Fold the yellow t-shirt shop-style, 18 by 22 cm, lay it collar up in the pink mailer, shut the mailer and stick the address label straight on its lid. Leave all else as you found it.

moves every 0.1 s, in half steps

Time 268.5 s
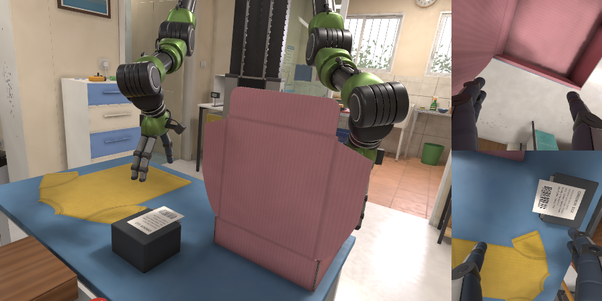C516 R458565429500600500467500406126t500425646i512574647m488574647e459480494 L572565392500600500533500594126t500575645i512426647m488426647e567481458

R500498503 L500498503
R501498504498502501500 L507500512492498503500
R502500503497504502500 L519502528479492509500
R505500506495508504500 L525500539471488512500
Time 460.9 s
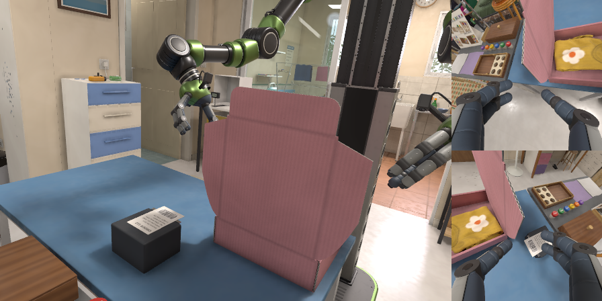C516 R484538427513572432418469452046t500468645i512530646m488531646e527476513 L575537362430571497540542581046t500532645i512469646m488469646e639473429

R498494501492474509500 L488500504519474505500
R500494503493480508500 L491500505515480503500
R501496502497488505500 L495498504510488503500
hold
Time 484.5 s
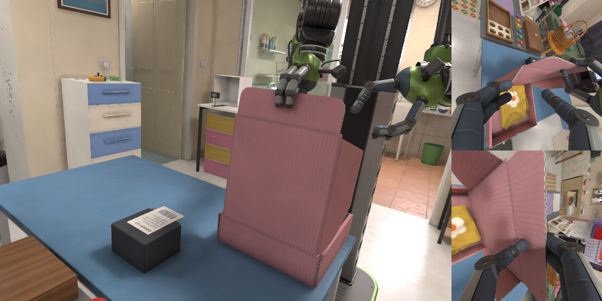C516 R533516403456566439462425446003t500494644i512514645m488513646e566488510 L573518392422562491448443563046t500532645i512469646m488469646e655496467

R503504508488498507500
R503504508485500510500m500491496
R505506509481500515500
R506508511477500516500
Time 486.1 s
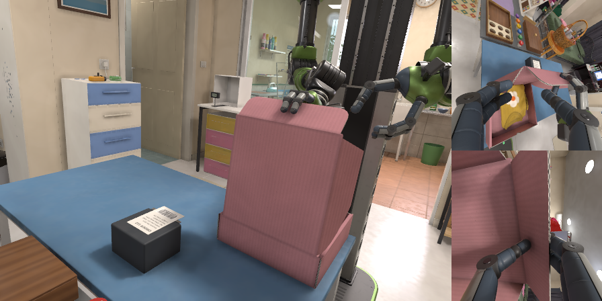C516 R537522408442505419497400496000t500498641i512515646m488515646e573498538 L573517392422562491448443564046t500532645i512469646m488469646e655496467

R499528506489500509500t500500501i500490497
R498530504491500507500t500499501
R497530502489500509500
R497528500489500509500
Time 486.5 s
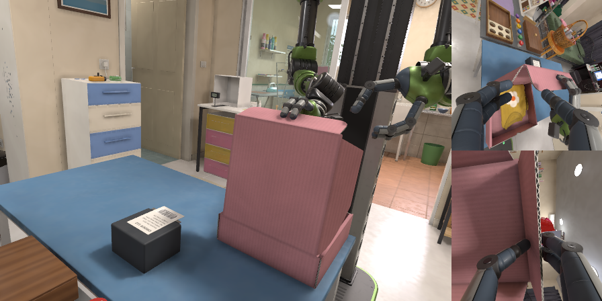C516 R537525408442496419502400503000t500497643i512514646m488513645e573498539 L573517392422562491448443563046t500532645i512469646m488469646e655496467

R497526500486500508500t500501500
R497522500486500508500i500492497
R496520501489500509500
R497518500491500507500
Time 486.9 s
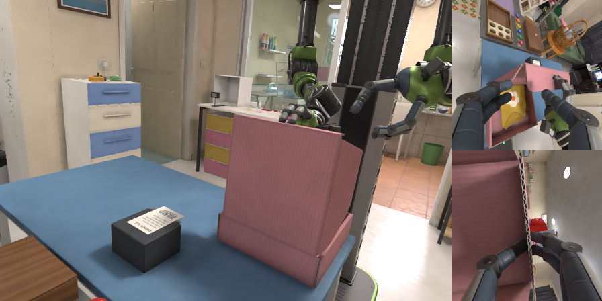C516 R536528407442487419508401511000t500496643i512513645m488513645e573498538 L573517392422562491448443564046t500532645i512469646m488469646e655496467

R497516500492500506500
R498514501492500506500
R498512501
R500510503498500501500
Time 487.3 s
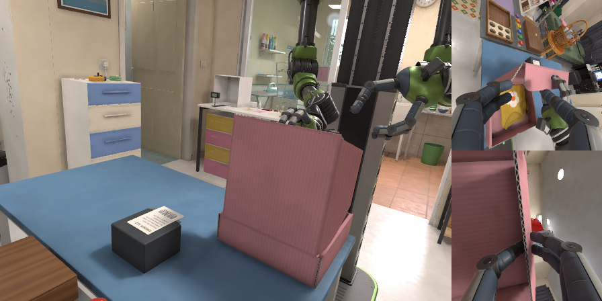C516 R536529407443481420511402515000t500496644i512513645m488513645e573497537 L573517392422562491448443564046t500532645i512469646m488469646e655496467

R500506503
hold
hold
R498508501498500501500
R498510501495500504500
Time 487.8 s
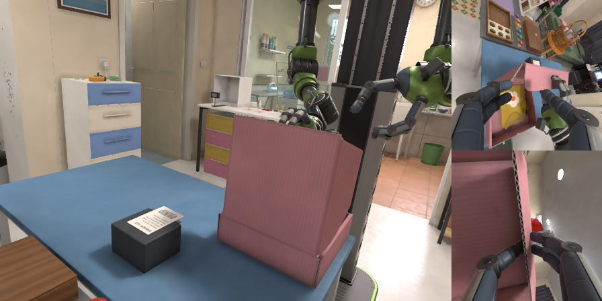C516 R536529407443481420511402516000t500496644i512513645m488513645e573497537 L573517392422562491448443564046t500532645i512469646m488469646e655496467

R497512502492500506500
R497514502492500506500
R497516500491500507500
R497518500489500506500
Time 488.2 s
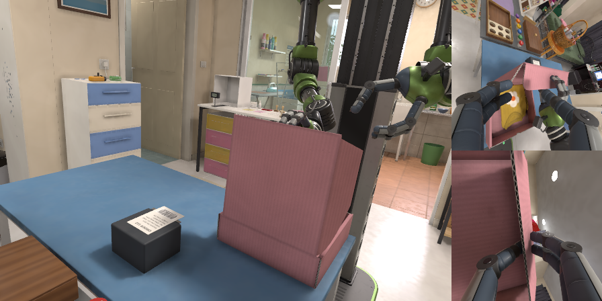C516 R536530406444474421515403521000t500496644i512513645m488513645e573497535 L573517392422562491448443564046t500532645i512469646m488469646e655496467

R498518501489500506500
R498516501494500505500
R500512503497500502500
R500510503498500501500
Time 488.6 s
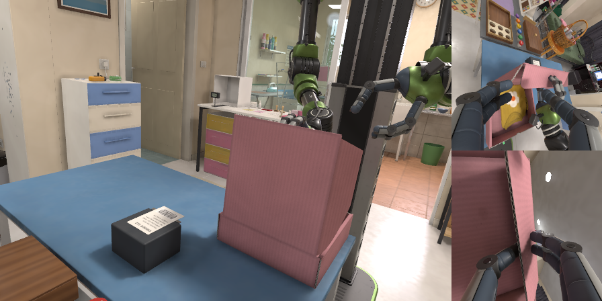C516 R535531406445468423518405526000t500495644i512513645m488513645e572496532 L573517392422562491448443564046t500532645i512469646m488469646e655496467

hold
hold
Ri500493497
Rt500503499i500495498m500492497
R499504506505500496500t500501499i500498499m500497499
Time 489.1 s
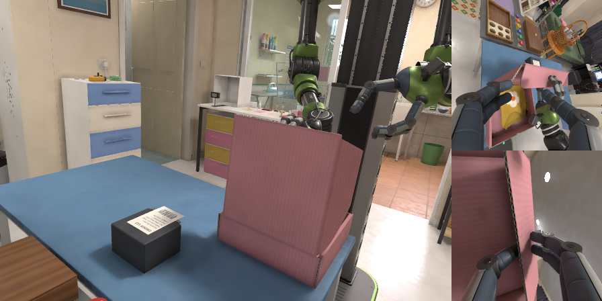C516 R535531406445467423519406527001t500495644i512513645m488513645e572496532 L573517392422562491448443564046t500532645i512469646m488469646e655496467

R501500507506500495500t500499500i500501500m500501500
R502496509511500494500t500497500i500502500m500501500
R503492510514500492500t500496500i500502499m500502499
R503490510517500489500t500495500i500502499m500501499
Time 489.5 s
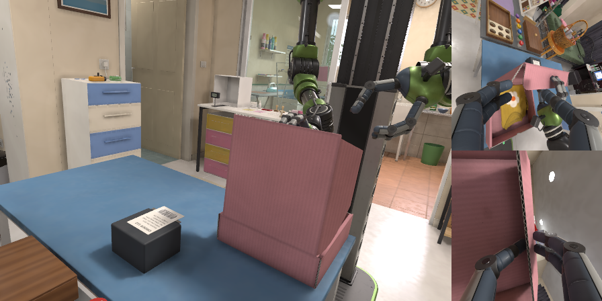C516 R536531406444472422516404523007t500494644i512518646m488518646e573497535 L573518392422562491448443563046t500532645i512469646m488469646e655496467

R504486512517500486500t500483501i500510500m500510500
R505484509519502485500t500477502i500519500m500519500
R505482509520502484500t500480501i500520499m500520499
R503480508525500483500i500515499m500515499
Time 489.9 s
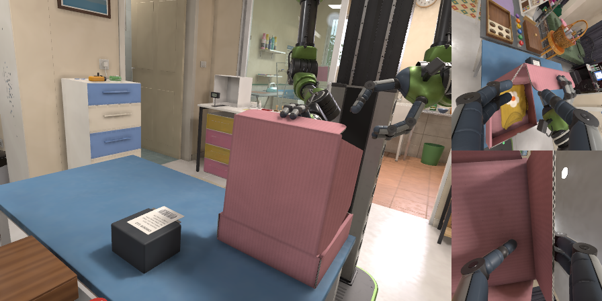C516 R536529408442487420508401511045t500473646i512535646m488535646e573498538 L573517392422562491448443563046t500532645i512469646m488469646e655496467

R502480506528500481500i500502500m500502500
R504478505530500479500i500494501m500494501
R504478505528500478500i500491501m500491501
R504478505527500479500
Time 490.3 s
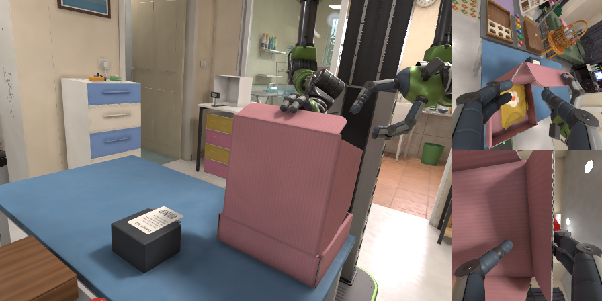C516 R537526408442508419496400493050t500468645i512535647m488535647e573498539 L573517392422562491448443563046t500532645i512469646m488469646e655496467

R503480508522500480500
R508482514516500482500
R512482521509502483500
R516480533503502485500
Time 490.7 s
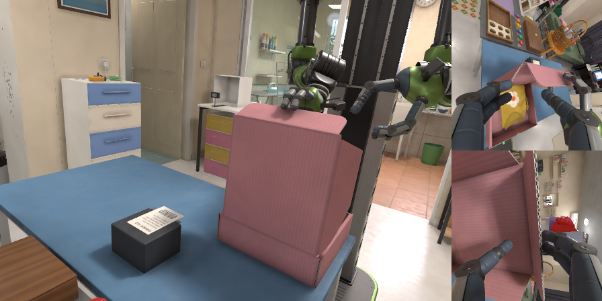C516 R538523410444524421484403482046t500468645i512532647m488531647e572498537 L573518392422562491448443563046t500532645i512469646m488469646e655496467

R516482540503504485500
R519484546502504486500
R517482545502504486500
R514486540502502486500
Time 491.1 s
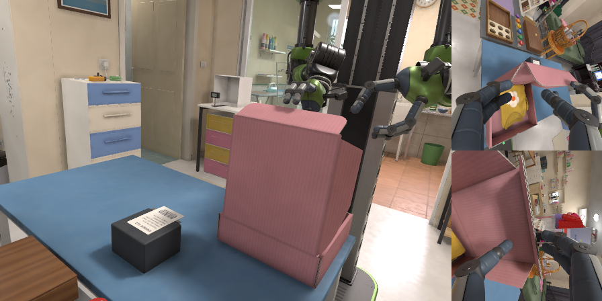C516 R541521416444529422476405481046t500468645i512531647m488531647e573498543 L573517392422562491448443563046t500532645i512469646m488469646e655496467

R509486534503502485500
R501488530501504476500
R495488527498506468500
R490488526495506461500
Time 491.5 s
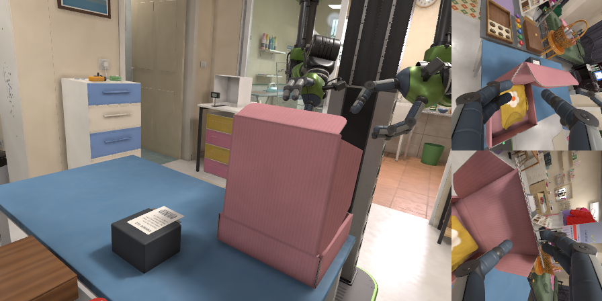C516 R542519422447538424462409481046t500468645i512531647m488531647e573499546 L573518392422562491448443563046t500532645i512469646m488469646e655496467

R485488527494506459500
R481488530495506458500
R478490530495506458500
R475490530494506457500
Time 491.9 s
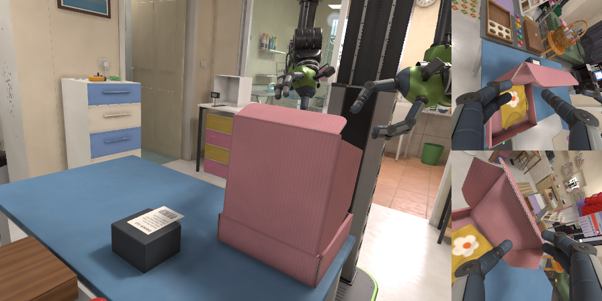C516 R539517427455548425440421485046t500468645i512531647m488531647e572499548 L573517392422562491448443564046t500532645i512469646m488469646e655496467

R472490529492506458500
R471492531492506458500
R471494528494506459500
R471496528495506458500
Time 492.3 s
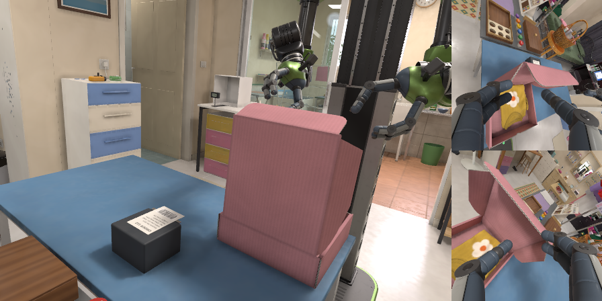C516 R534516432466555424421439491046t500468645i512531647m488531647e572499549 L572517392422562491448443563046t500532645i512469646m488469646e655496467

R471496525495508458500
R470496521496512452500
R471496518496516447500
R468498515497520441500
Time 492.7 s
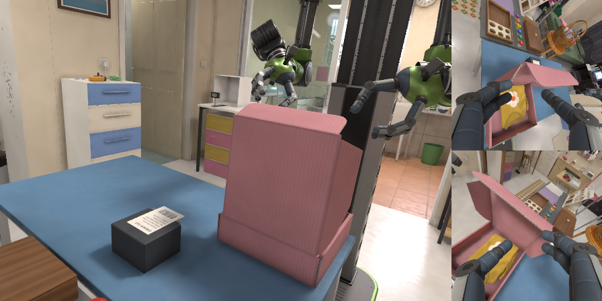C516 R529516435478561424407463497046t500468645i512531647m488531647e570499548 L572517392422562491448443563046t500532645i512469646m488469646e655496467

R467500513499520440500
R466500509499522440500
R465500507499522440500
R464502506497522438500
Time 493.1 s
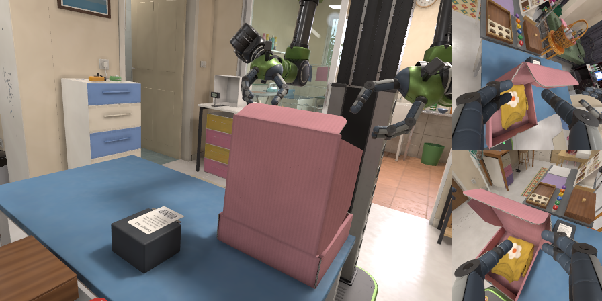C516 R524516437492567426401499510046t500468645i512531647m488531647e566498544 L572517392422562491448443563046t500532645i512469646m488469646e655496467

R460502504499520440500
R460502501498520443500
R462502500498520446500
R466504499499518450500
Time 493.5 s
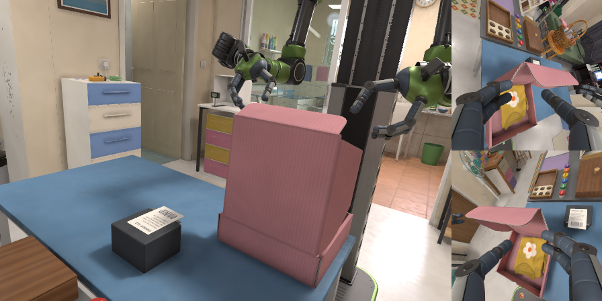C516 R517517437507566425409534522046t500468645i512531647m488531647e560497541 L572517392422562491448443563046t500532645i512469646m488469646e655496467

R470504498499516457500
R476502499498512466500
R482502499499510473500
R490502500499506483500
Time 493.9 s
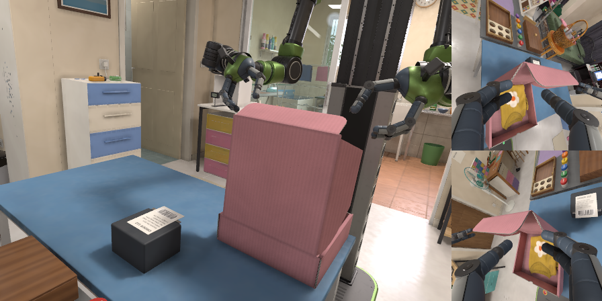C516 R513517436516563424421554529046t500468645i512531647m488531647e556496539 L572517392422562491448443563046t500532645i512469646m488469646e655496467

R496500501
hold
hold
hold
Lt500510500i500492501m500492501
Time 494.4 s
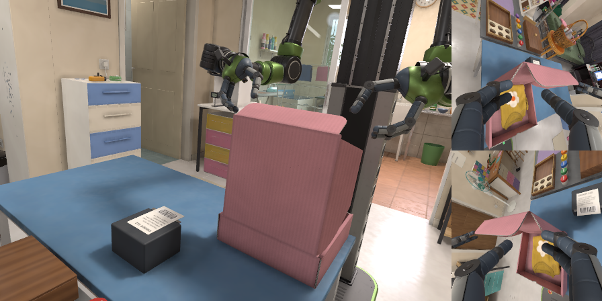C516 R512517436517563424423557530046t500468645i512531647m488531647e556496539 L572517392422562491448443564046t500532645i512469646m488469646e655496467

hold
Li500492501m500493500
Li500492500m500494499
Li500492500
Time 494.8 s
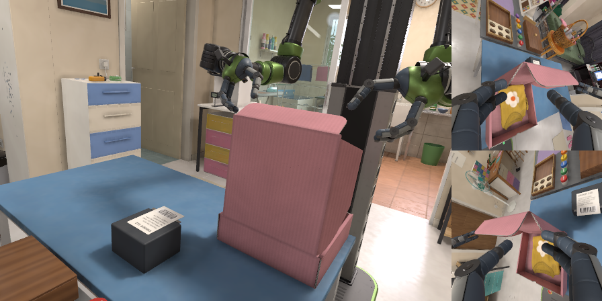C516 R512518436517563424423557530046t500468645i512531647m488531647e556496539 L572518392422562491448443563064t500542645i512460647m488461647e655496467

Li500492500m500497500
Li500491500
Li500491499
Li500491499
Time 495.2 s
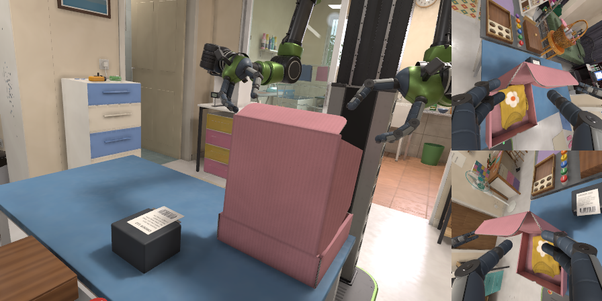C516 R512518436517563424423557530046t500468645i512531647m488531647e556496539 L572517392422562491448443564071t500542645i512450647m488458647e655496467

Li500493499
Li500495500
Li500496500
Li500497500
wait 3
L503498500
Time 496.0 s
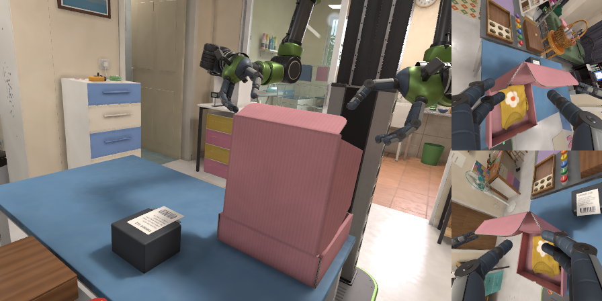C516 R512518436517563424423557530046t500468645i512531647m488531647e556496539 L572517392422562491448443564076t500542645i512441647m488457647e655496467

hold
hold
hold
Rt500490500i500508500m500508500
Ri500510501
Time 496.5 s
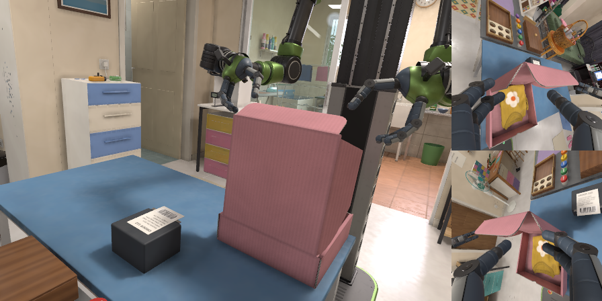C516 R512518436517563424423557530054t500464645i512535647m488534647e556496539 L573517392422562491448443564076t500542645i512441647m488457647e655496467

Ri500510501m500508500
Ri500510500m500506500
Ri500510500
Ri500510499
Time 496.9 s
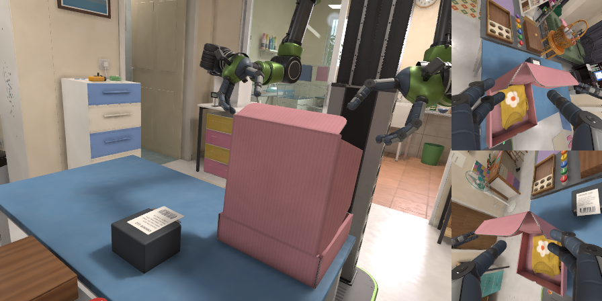C516 R512518436517563424423557530069t500458645i512547647m488541647e556496539 L573517392422562491448443564076t500542645i512441647m488457647e655496467

Ri500510499
Ri500509499
hold
Ri500505500
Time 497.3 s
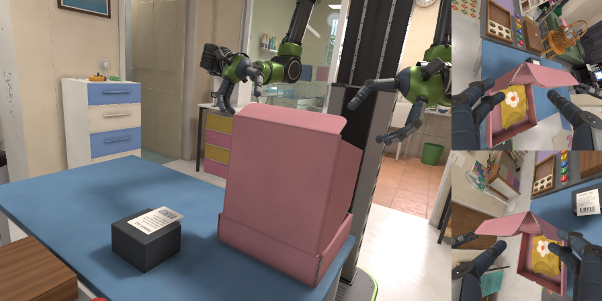C516 R512518436517563424423557530073t500458645i512556647m488542647e556496539 L573517392422562491448443564076t500542645i512441647m488457647e655496467

hold
hold
Ri500501500
hold
hold
hold
R503498500
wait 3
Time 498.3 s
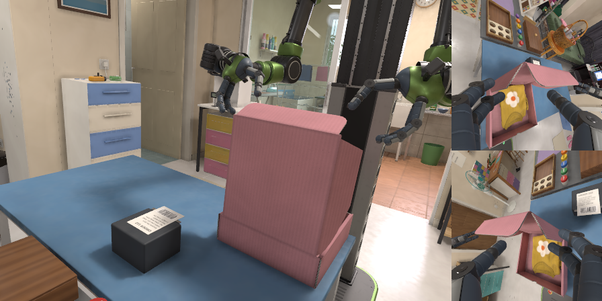C516 R512517436517563424423557530075t500458645i512559647m488542647e556496539 L573517392422562491448443564076t500542645i512441647m488457647e655496467

R493504491499504496500 L494504492506498501500
R484508480500506490500 L488508481511494501500
R479510473500508484500 L482510474515492503500
R481512472499508483500 L482510471517490505500
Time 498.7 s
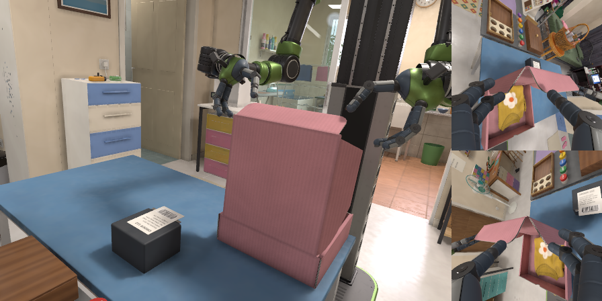C516 R509519432519562423428562532075t500458645i512559647m488542647e553495537 L570519388421561493447438558076t500542645i512441647m488457647e654495464

R482510474499510483500 L483510475515490506500
R486510478500510484500 L487510480514490505500
R488508484500510484500 L490510485514492505500
R491510489499508486500 L494510489515492503500
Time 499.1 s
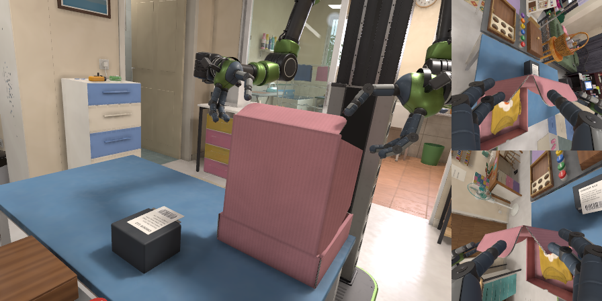C516 R507521428520560422437568536075t500458645i512559647m488542647e551494534 L568521384420560494446432549076t500542645i512441647m488457647e653494461

R495510494499508486500 L495508494514492505500
R498508494500506490500 L495508497510492503500
R505508493500502500500 L492506503502498499500
R514506492500496510500 L490506510492504496500
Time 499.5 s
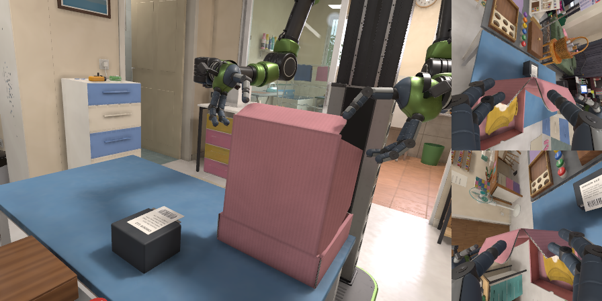C516 R506522427521559422441572538075t500458645i512559647m488542647e550494533 L567523384420559494445429544076t500542645i512441647m488457647e652493460

R523506490500494516500 L485506517485506494500
R527504489501492517500 L480506520483508495500
R524506491500494516500 L483506521486508495500
R521506494500494513500 L486504518488506497500
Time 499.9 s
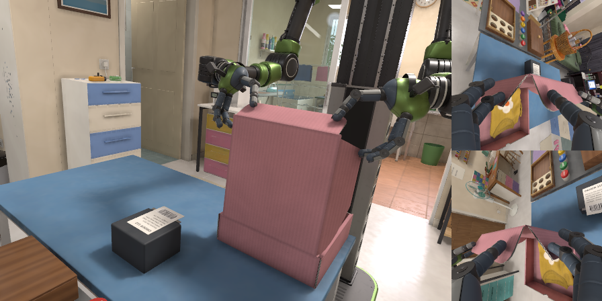C516 R510524425518561423432565535075t500458645i512559647m488542647e551494533 L563524387421561493445435553076t500542645i512441647m488457647e651494461

R516506498500494510500 L491506515490506497500
R516504498500494510500m500501499 L494506515490506497500
R517506499500494510500 L494506515490506497500
R519506498500494510500t500499501 L495506517489506496500
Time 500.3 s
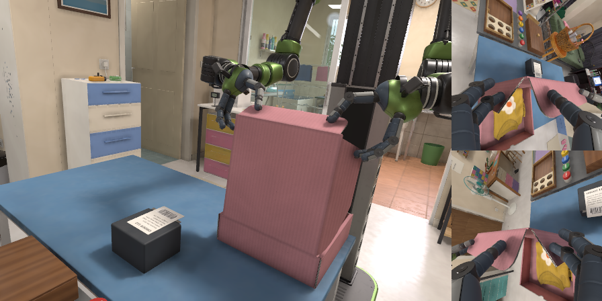C516 R512525424517562423428561533076t500458645i512559647m488544646e552494533 L562525389422562492445439558076t500542645i512441647m488457647e651494462

R517506499500494510500m500498500 L494506518491506495500t500500501
R517506499501494512500m500497501 L495506517491506495500m500501499
R517506499501494512500m500495501 L494506515491504495500
R517508499503496513500t500501500 L494508515489504493500m500502499
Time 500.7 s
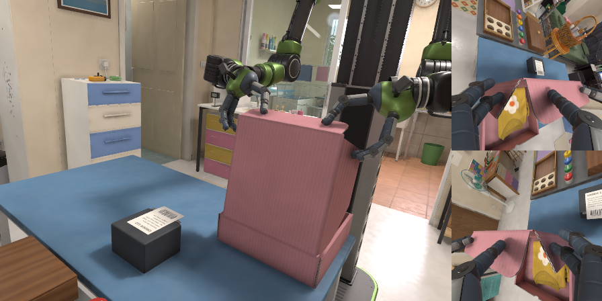C516 R515526424515564424422555531077t500457646i512559647m488543647e554495533 L561526391424564490445445563077t500542646i512441647m488456646e651494463

R517508499504496512500 L492508516489504493500m500503500
R519508498504496512500 L494508518489504493500t500499499m500504501
R519508498504496512500 L494508518488504491500
R519510498505496513500 L494510518490504490500
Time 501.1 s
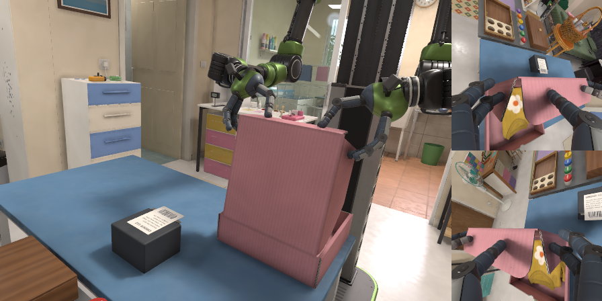C516 R518528424512567426418548530076t500458646i512559647m488543647e555495534 L560528394427567487444452568075t500541645i512441647m488457646e651495465

R520512500505498513500t500500499m500499500 L494510518490504490500
R520512500507498512500 L494512518491502489500
R522512498508498514500 L494512518491500489500
R520512497510500513500t500500499m500497500 L494510518491500489500t500502501m500501500
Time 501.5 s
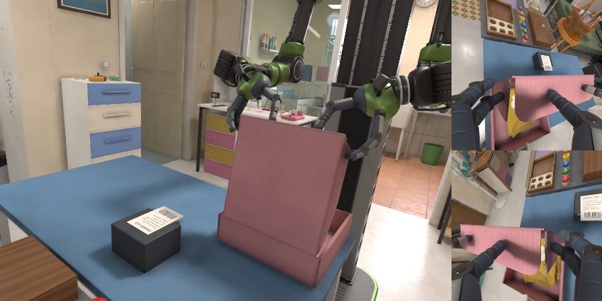C516 R521529424507571429414540531077t500458645i512559647m488545646e557496535 L559529397431571484442460571075t500541645i512441647m488457647e651495467

R516510498506500508500m500494500 L494508512494500492500
Rt500500501m500491500 Lt500502501
Lm500504501
Lm500505501
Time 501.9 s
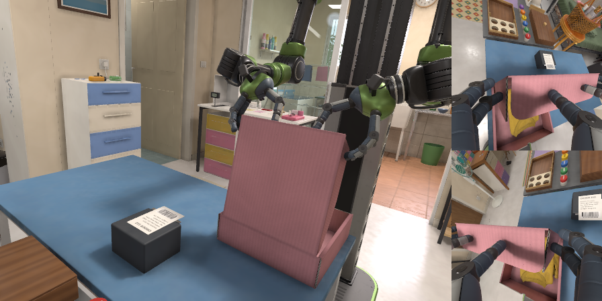C516 R522530424505572431413537532077t500458645i512559647m488545646e558496535 L559530398433573482441463572078t500543646i512441647m488455647e651496468

L500502503t500499500m500506501
hold
hold
hold
R507504502500500500500 L501502504
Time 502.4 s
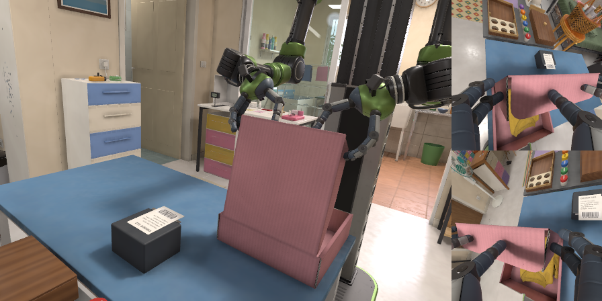C516 R522530424505572431413537532077t500458646i512559647m488544646e558496535 L559530398433573482441464572078t500543646i512441647m488456647e651496469

R508506504498500501500 L502504509498500501500
R511508507 L503506513497502502500
R513508510497500502500 L504506515497502502500
R514508512495498504500 L506508518495502504500
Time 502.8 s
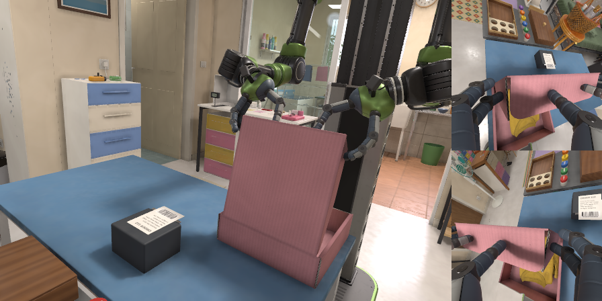C516 R523531425504571430412536531077t500458646i512559647m488544646e560496536 L559531399433572482442464573077t500542646i512441647m488456647e652496470

R517510515495498504500 L508508519495502504500
R519512518494498505500 L511512524494502505500
R522514521494498505500 L515512526492502506500
R524518524492496506500 L517516528492502506500
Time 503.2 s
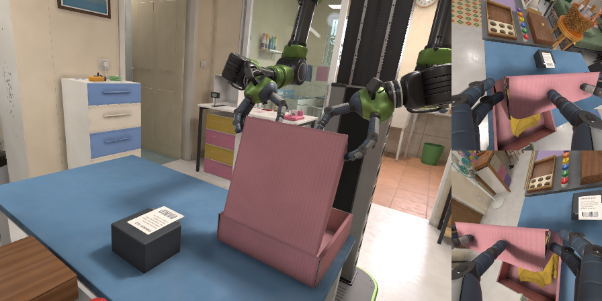C516 R525532428503569428411534529076t500458646i512559647m488544646e563497540 L561532402431570479443466575077t500542646i512441647m488456647e655497475

R524518527492496506500 L518516529491504507500
R524520527491496507500 L518518529491504507500
R524522527491498507500 L518520529491504507500
R524522527491498507500 L519522528489502506500
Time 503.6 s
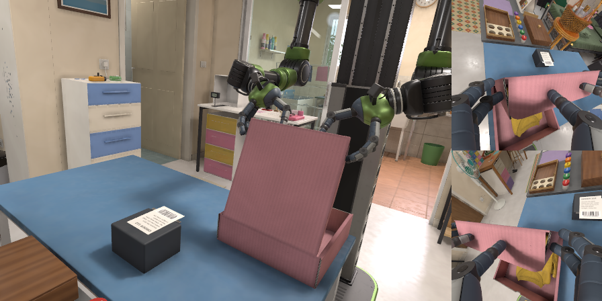C516 R529535433501565424408531525077t500458646i512559647m488544646e567498546 L565535407428566477446469578077t500542646i512441647m488456647e658498480

R524524527492498506500 L519522528489502506500
R523524526492496506500 L518522529489504506500
R521526524491496507500 L518524529491504507500
R521526524492496509500 L517524528491504507500
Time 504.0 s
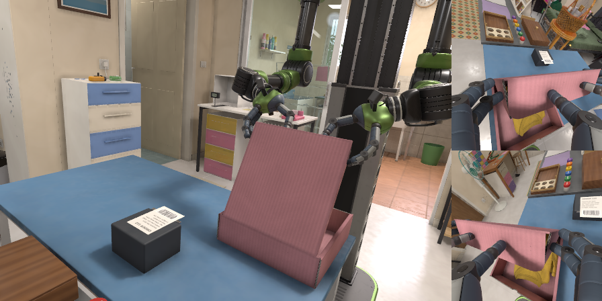C516 R532538437500561421407528522077t500458646i512559647m488544646e571499551 L568538412426562474449472581077t500542646i512441647m488455647e662499486

R523528526492498509500 L518526526489502506500
R520526525492498509500 L518524526489502506500
R520528525491498507500 L517526528489502506500
R520528525492498509500 L517526528489504506500
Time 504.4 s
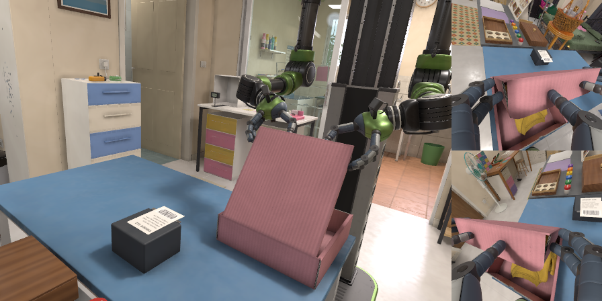C516 R535542442498557418405524519077t500457646i512559647m488544646e575499555 L571543416423557471451476584077t500542646i512441647m488455647e664499491

R521530524492498509500 L517528528489504506500
R519528521493498508500 L516526523491502505500
R516528520493498508500 L514524522491502505500
R514524517495498507500 L512522519492502503500t500500499m500503499
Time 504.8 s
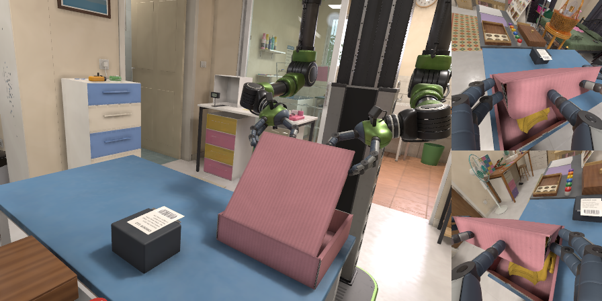C516 R538547445496553415404520517077t500457646i512559647m488544646e578499558 L574547420421553469453480586078t500542646i512441647m488455647e667499495

R513522513495498507500 L510520515492502503500
R511518511495498504500 L507516512t500499499m500504499
R509516508495498504500 L506512511495500504500m500508500
L503508508497500502500
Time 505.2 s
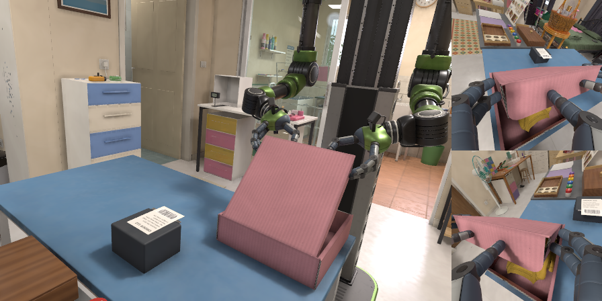C516 R540550448496550414403518515077t500457646i512559647m488544646e579498560 L575550422420551468454483587078t500542645i512441647m488452646e668498497

Lt500500501
Lt500501501
Lt500501502
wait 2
R504506502498500501500 L501502502498500501500
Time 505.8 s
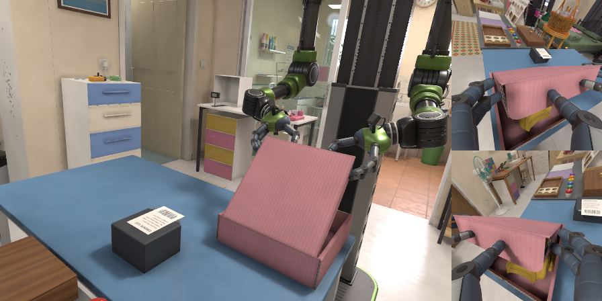C516 R540551448495550413403517515077t500457646i512559647m488544646e579498560 L576551423420550467454483587079t500543647i512441647m488453647e668498497

R505510506 L504508505497500502500
R507516509497500505500 L505514509495500504500
R509518511495500507500 L506516511492500503500
R511524511493500508500 L508522514491502505500
